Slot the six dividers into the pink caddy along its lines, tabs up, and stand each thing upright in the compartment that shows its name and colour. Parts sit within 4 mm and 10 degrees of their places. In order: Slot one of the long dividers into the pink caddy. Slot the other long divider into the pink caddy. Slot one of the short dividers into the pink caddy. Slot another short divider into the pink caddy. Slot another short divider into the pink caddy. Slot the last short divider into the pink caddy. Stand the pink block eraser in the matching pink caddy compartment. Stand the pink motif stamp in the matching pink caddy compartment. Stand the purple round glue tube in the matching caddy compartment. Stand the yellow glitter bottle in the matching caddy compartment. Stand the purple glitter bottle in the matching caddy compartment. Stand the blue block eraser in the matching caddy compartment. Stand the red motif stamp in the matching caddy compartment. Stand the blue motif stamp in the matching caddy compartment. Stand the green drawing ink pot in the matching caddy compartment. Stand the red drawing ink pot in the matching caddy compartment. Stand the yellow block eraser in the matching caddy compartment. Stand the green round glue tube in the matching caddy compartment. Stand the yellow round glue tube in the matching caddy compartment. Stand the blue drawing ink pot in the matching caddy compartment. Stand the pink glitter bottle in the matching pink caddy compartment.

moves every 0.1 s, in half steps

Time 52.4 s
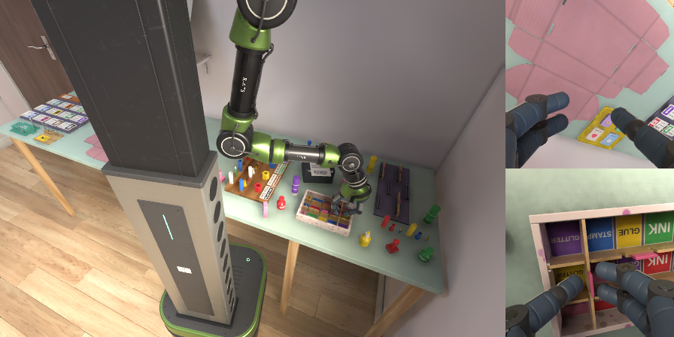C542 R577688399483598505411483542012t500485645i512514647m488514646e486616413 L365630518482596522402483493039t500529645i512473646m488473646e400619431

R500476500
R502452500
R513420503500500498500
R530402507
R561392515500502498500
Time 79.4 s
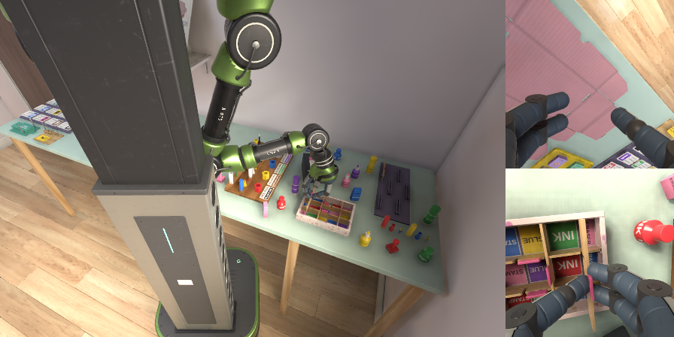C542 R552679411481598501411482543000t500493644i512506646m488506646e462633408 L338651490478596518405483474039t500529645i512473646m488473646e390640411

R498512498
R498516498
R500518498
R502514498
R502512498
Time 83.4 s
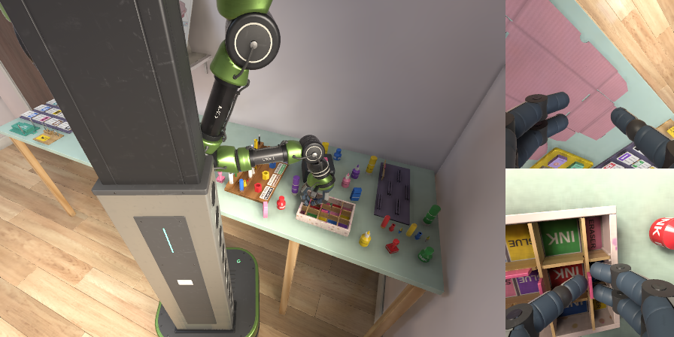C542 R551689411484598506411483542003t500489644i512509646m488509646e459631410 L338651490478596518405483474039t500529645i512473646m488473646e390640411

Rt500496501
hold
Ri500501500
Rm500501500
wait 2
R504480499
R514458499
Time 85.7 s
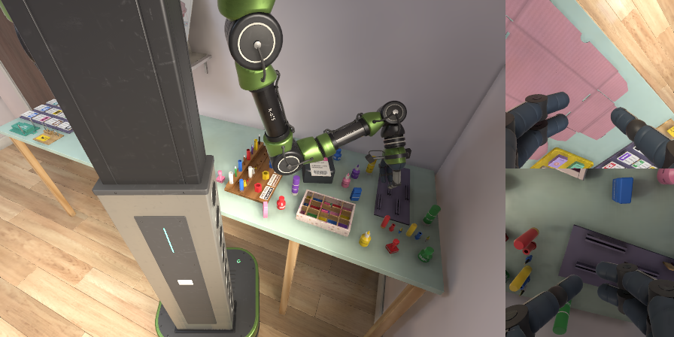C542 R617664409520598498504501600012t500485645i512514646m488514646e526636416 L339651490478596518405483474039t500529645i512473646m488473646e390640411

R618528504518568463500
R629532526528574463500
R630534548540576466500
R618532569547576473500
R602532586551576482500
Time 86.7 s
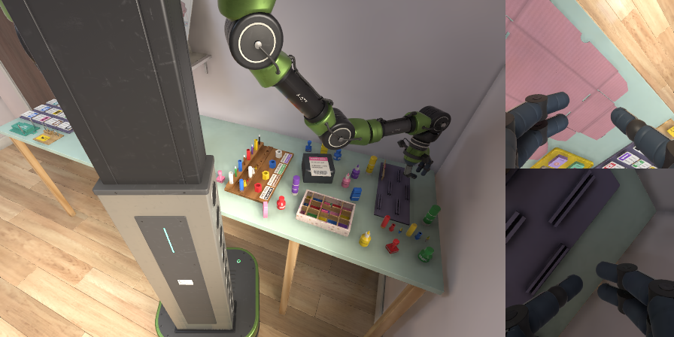C542 R657677436543590507585458531012t500485645i512514646m488514646e563615423 L339651490478596518405483474039t500529645i512473646m488473646e390640411

R479516581522582532500
R460510567510576535500
R449504555504566534500
R450502550500556527500
R456502551499550515500
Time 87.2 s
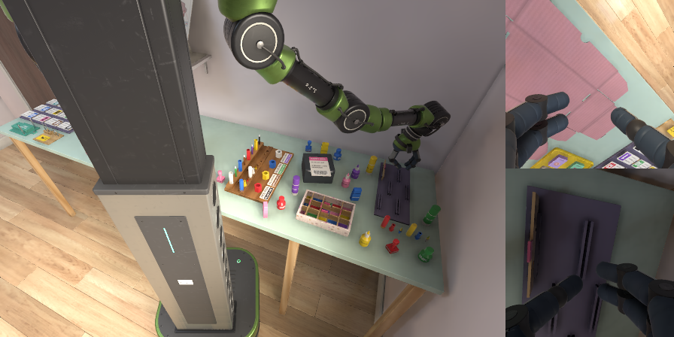C542 R649680450523597497595477479012t500485645i512514646m488514646e571605429 L339651490478596517405483474039t500529645i512473646m488473646e390640411

R446504551499542506500
R437502547500534500500
R446500533
hold
R486498503500504500500
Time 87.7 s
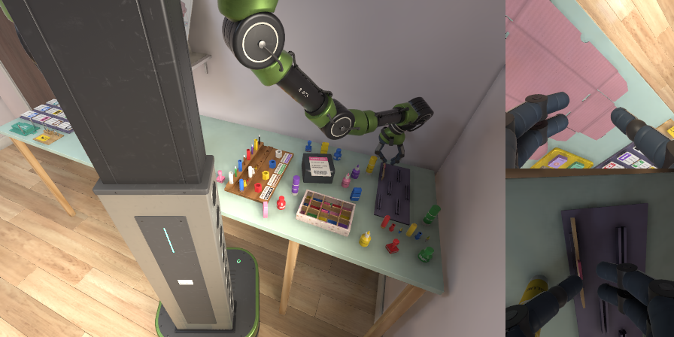C542 R639681459519598491589479459012t500485645i512514646m488514646e562614431 L338651490478596517405483474039t500529645i512473646m488473646e390640411

R496498499
hold
hold
R498516500
R498534502500498500500
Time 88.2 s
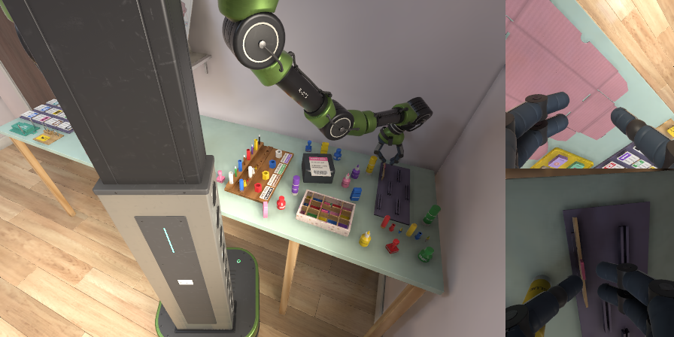C542 R639681459519598491589479458012t500485645i512514646m488514646e562614431 L339651490478596518405483474039t500529645i512473646m488473646e390640411

R498546502
R498546502
R498532500
R498516498
hold
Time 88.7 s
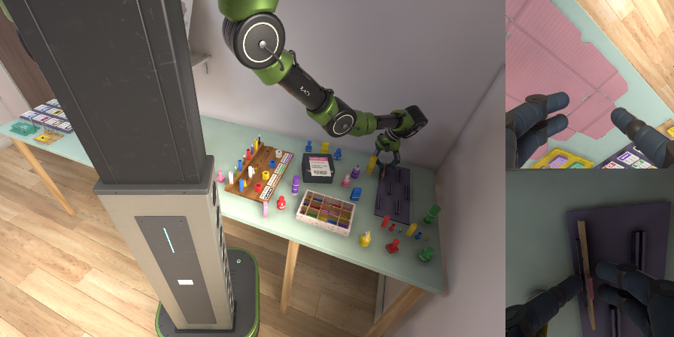C542 R639689460519598491589479459012t500485645i512514646m488514646e564612432 L339651490478596518405483474039t500529645i512473646m488473646e390640411

Rt500503500i500496500m500497500
Rt500504500m500496500
Ri500496500m500496500
Rt500504500i500495500m500496500
Rt500504500i500495500m500496500
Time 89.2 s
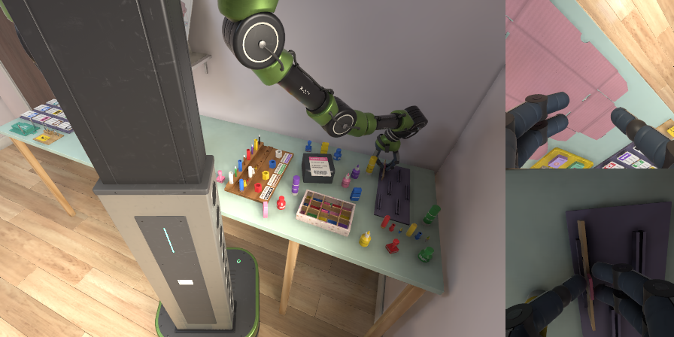C542 R639690460519598491589479459004t500489645i512510646m488510646e564612432 L339651490478596518405483474039t500529645i512473646m488473646e390640411

Rt500504500i500495500m500496500
R498494498t500499500i500495500m500495500
R498478498t500505498i500496498m500496498
R498464498t500518490i500487493m500487493
R498466498t500530481i500479487m500480488
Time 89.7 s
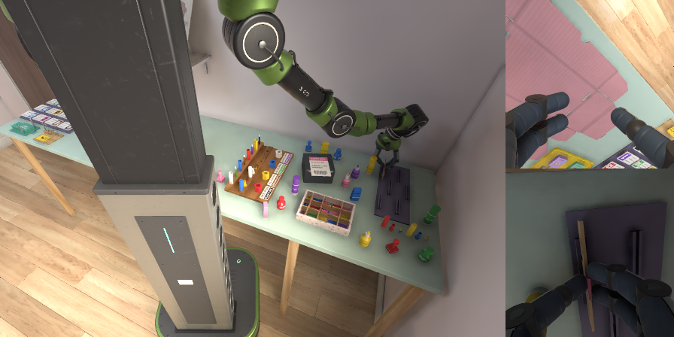C542 R639688460519598491589479459000t500490645i512506647m488507646e563613432 L339651490478596517405483474039t500529645i512473646m488473646e390640411

R498478498t500531479i500476486m500477487
hold
Rt500528481
Rt500528482
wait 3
R497496497
hold
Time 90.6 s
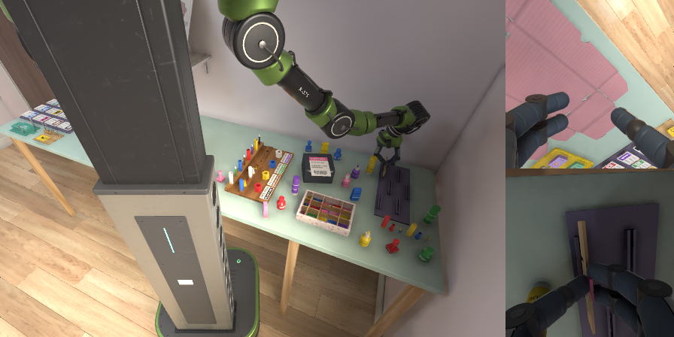C542 R639684460519598491589479459000t500493643i512506646m488506646e563613432 L339651490478596518405483474039t500529645i512473646m488473646e390640411

hold
R498496498
hold
hold
R496476501502500498500
R497454505504500491500
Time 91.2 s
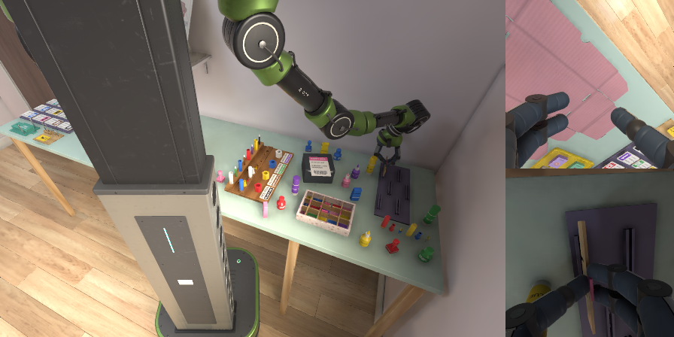C542 R639683460520598492589479459000t500493643i512506646m488506646e562614432 L339651490478596517405483474039t500529645i512473646m488473646e390640411

R507432513513498477500
R516422517524496460500
R507414515534494449500
R489410505539492444500
R457418491538492452500
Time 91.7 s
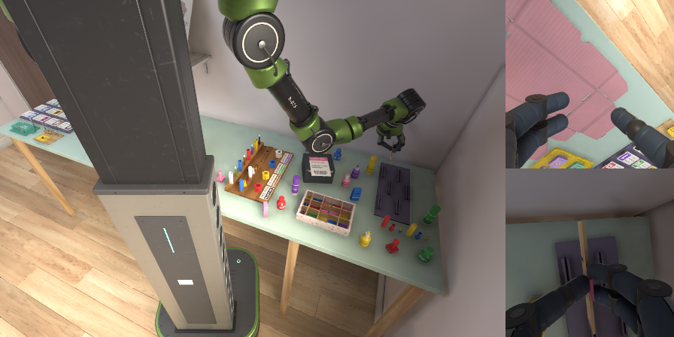C542 R640666463547587511581461456000t500493643i512506646m488506646e549625427 L339651490478596517405483474039t500529645i512473646m488473646e390640411

R431428477534492461500
R417446468530492471500
R407462462526494480500
R395480452522494487500
R383496447519494492500
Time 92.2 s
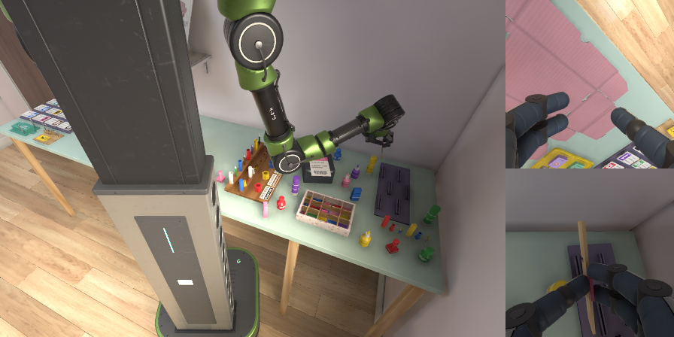C542 R623657456561574529576456452000t500493643i512506646m488506646e525637417 L339651490478596517405483474039t500529645i512473646m488473646e390640411

R395508452519494492500
R418514463518496490500
R452512478512498491500t500527483i500475486m500477487
R477508489507498494500
R493502495
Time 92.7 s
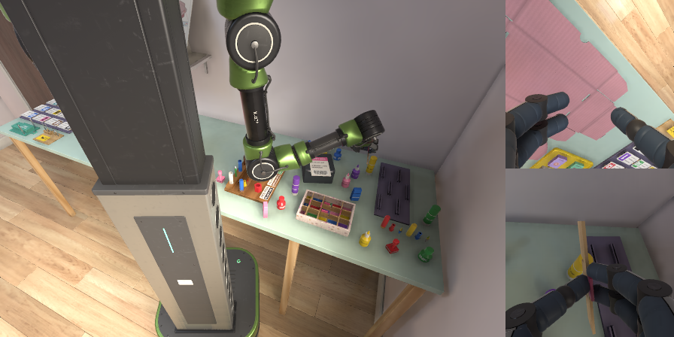C542 R609659451564567538575457450000t500493643i512506646m488506645e506640413 L338651490478596518405483474039t500529645i512473646m488473646e390640411

hold
hold
hold
hold
B499500499
B494502493
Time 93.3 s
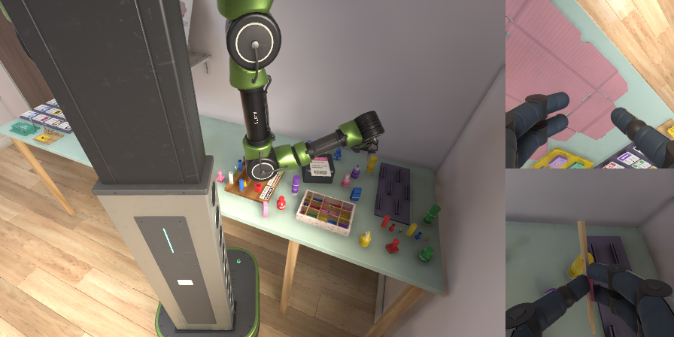C542 R609659450564567538575457450000t500493643i512506646m488506645e505640413 L339651490478596517405483474039t500529645i512473646m488473646e390640411

B484505481
B473509468
B462513455
B453517445
B446520436
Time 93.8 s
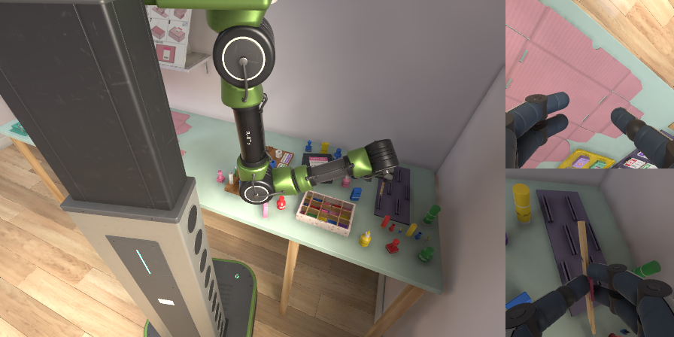C542 R609659405569567527566457438000t500493643i512506646m488506645e501640389 L348651486481596521402483489039t500529645i512473646m488473646e387640402

B442522430
B440524426
B439524426
B441523428
B444521432
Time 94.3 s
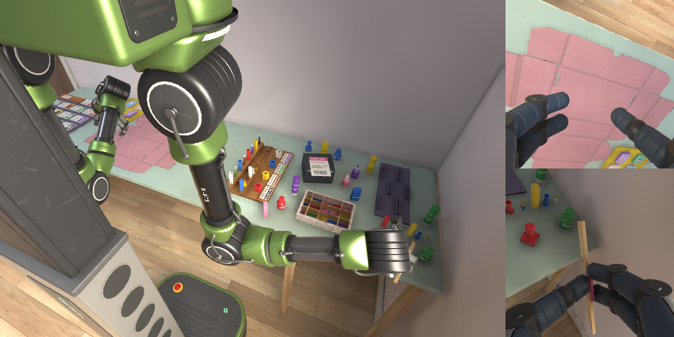C542 R591659329574567508547457423000t500493643i512506646m488506645e483640342 L361651478487596525403483516039t500529645i512473646m488473646e376640387

B450519439
Rt500527484i500475485m500476486 B457516448
B467512459
B477508472
B489504486
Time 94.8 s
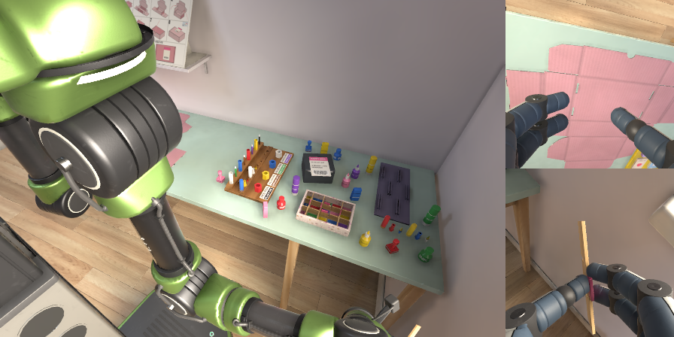C542 R570658288575567496534457416000t500493644i512506646m488506645e464640316 L367651471492596527406483531039t500529645i512473646m488473646e367640378

hold
hold
hold
hold
hold
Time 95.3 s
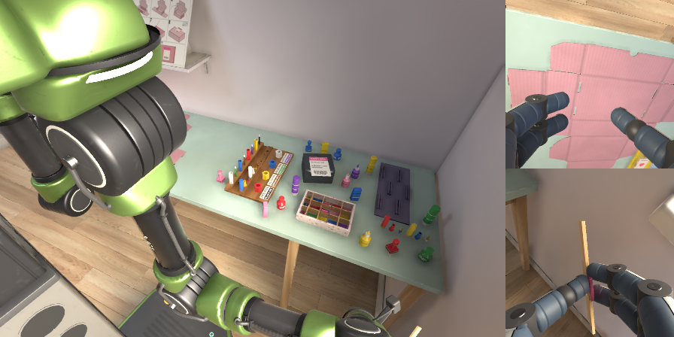C542 R571659288574567496534457417000t500493644i512506646m488506645e463640315 L368651472491596527407483531039t500529645i512473646m488473646e367640378

hold
hold
hold
R500496502
R499480515500498502500
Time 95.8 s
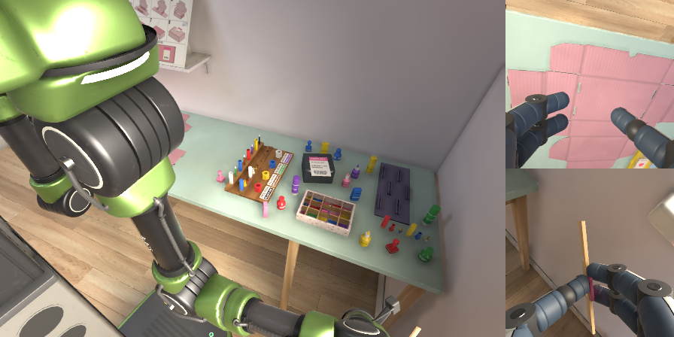C542 R571659288574567496534457417000t500493644i512506646m488506645e463640315 L368651472491596527407483531039t500529645i512473646m488473646e367640378

R499462531499496504500
R507454548498492500500
R519456563497490497500
R524466587497486497500
R523476612498482500500
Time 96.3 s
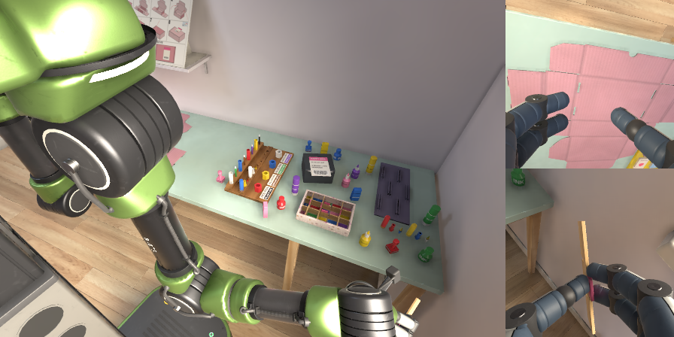C542 R574651301574567499540455420000t500493644i512506646m488506645e465640315 L368651472491596527407483531039t500529645i512473646m488473646e367640378

R520488633499480504500
R518496644500478508500
R515500648498476511500
R514504651498476511500
R512504651498476511500
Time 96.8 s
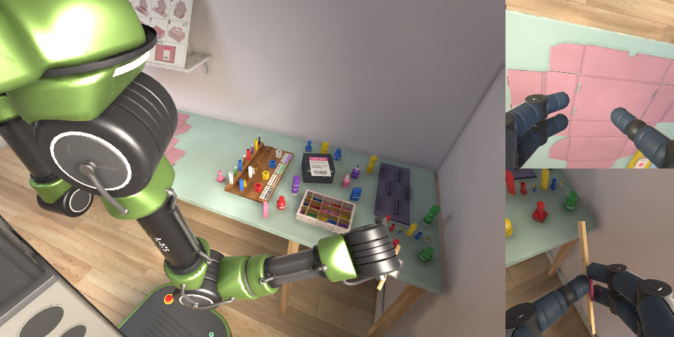C542 R578650332569572510554457428000t500493644i512506646m488506645e470640317 L368651472491596527407483531039t500529645i512473646m488473646e367640378

R510506652498478511500
R507508650497478513500
R504510651497478513500
R504512651495480515500
R500514652495480515500
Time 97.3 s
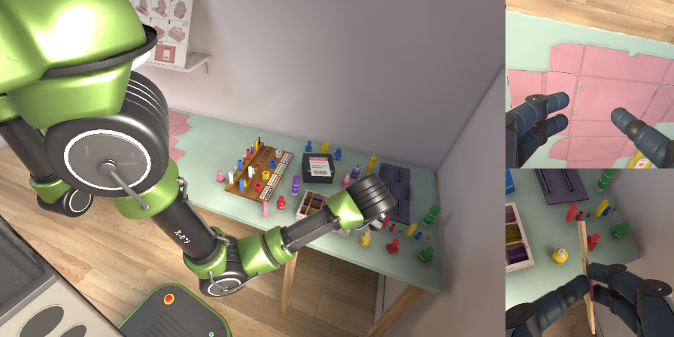C542 R580653364560578517568461438000t500493644i512506646m488506645e480638323 L368651472491596527407483531039t500529645i512473646m488473646e367640378

R498516652493482516500
R495518651492482518500
R491524650488484521500
R486530645485486524500
R478540620481488525500
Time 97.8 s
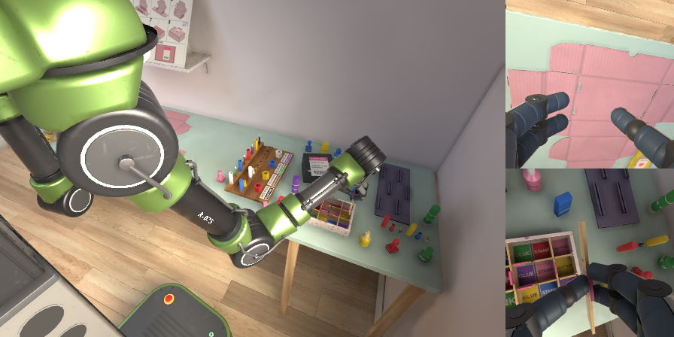C542 R578659395546588516580467450000t500493644i512506646m488506645e493631336 L368651472491596527407483531039t500529645i512473646m488473646e367640378

R471550591478492528500t500526484i500474484
R459564552472494531500
R450574524471498533500
R457578508477498526500
R474572504485500516500
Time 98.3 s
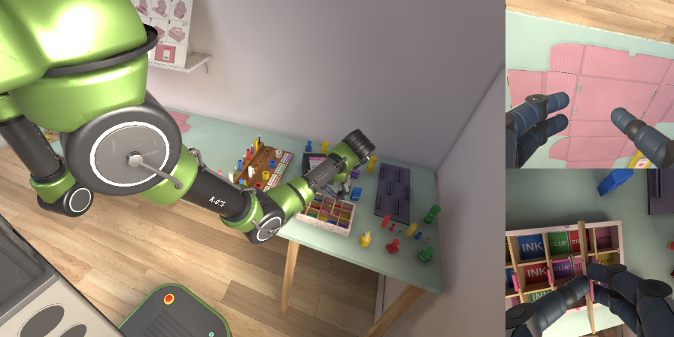C542 R570674404526597500587476458000t500493644i512506646m488506645e500625347 L368651472491596527407483531039t500529645i512473646m488473646e366640378

R488550503
R497526503498500502500
R498508500
hold
hold
hold
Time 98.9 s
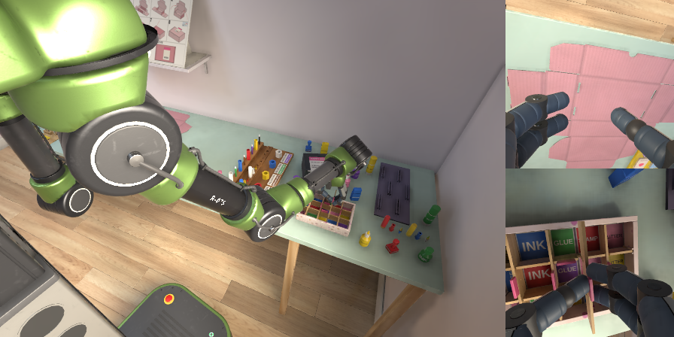C542 R569679405524597498588477458000t500493644i512506646m488506645e501625348 L368651472491596527407483531039t500529645i512473646m488473646e366640378

R497508495
R493516489500500502500
R493520489
R496518493
R497514497
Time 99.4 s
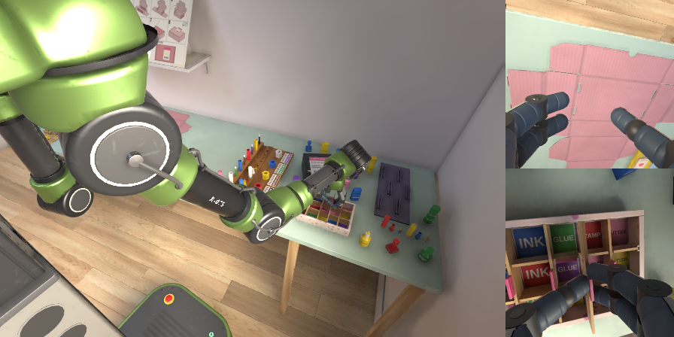C542 R568682403523597498588478458000t500493644i512506646m488506645e500625347 L368651472491596527407483531039t500529645i512473646m488473646e367640378

R498512498
hold
R497504497
R497500495
R497500495498500500500
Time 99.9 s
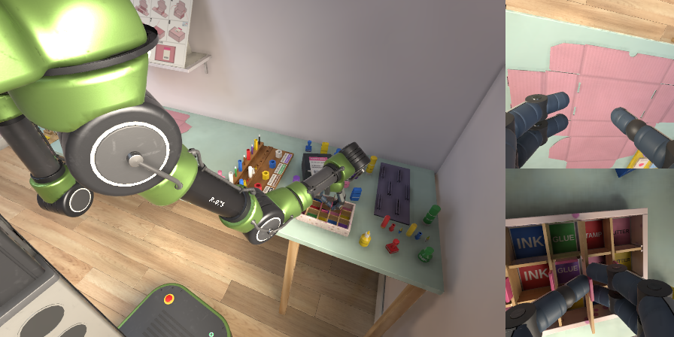C542 R568683403523597498588478458000t500493644i512506646m488506645e500625347 L368651472491596527407483531039t500529645i512473646m488473646e367640378

R497500497497500503500
R498504498493500504500
R498506500493500504500
R500506500493500504500
R500508498
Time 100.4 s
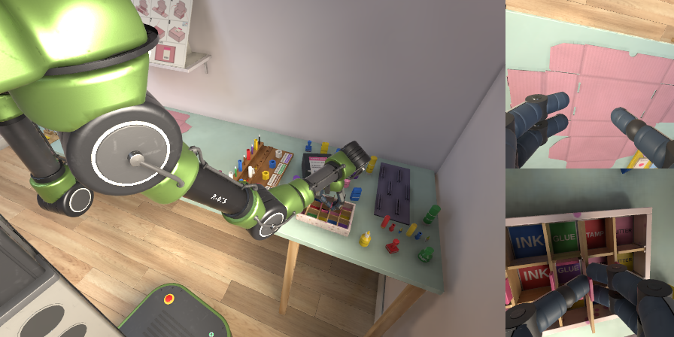C542 R568684403521598494589478459000t500493644i512506646m488506645e501624349 L368651472491596527407483531039t500529645i512473646m488473646e366640378

R500508498496500501500
hold
R498502498
hold
hold
R499502496498502500500
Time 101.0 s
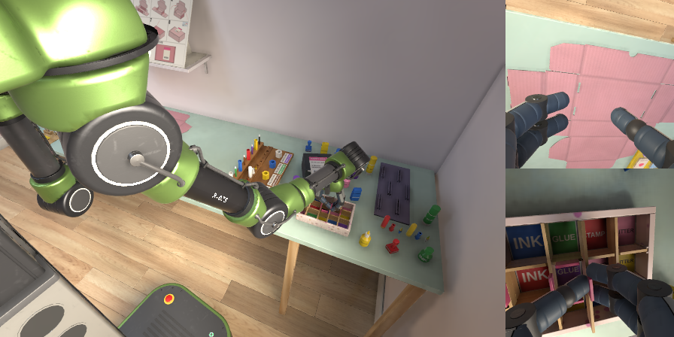C542 R568686404521598493589478459000t500493644i512506646m488506645e502623349 L368651472491596527407483531039t500529645i512473646m488473646e366640378

R499504496
R497506497497502503500
R497506497498500502500
R497508497
R497508497
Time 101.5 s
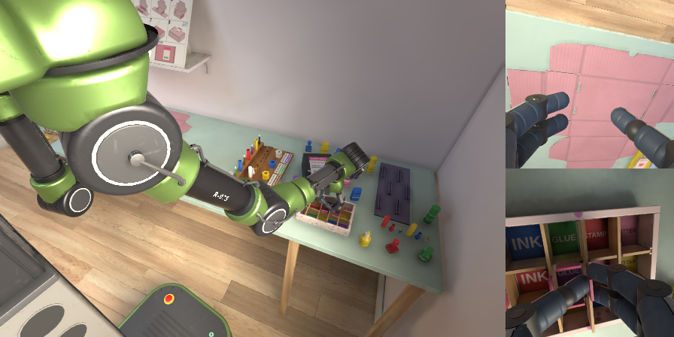C542 R568687404520598492589479459000t500493644i512506646m488506645e503622350 L368651472491596527407483531039t500529645i512473646m488473646e366640378

R497508497
R499508496
hold
hold
hold
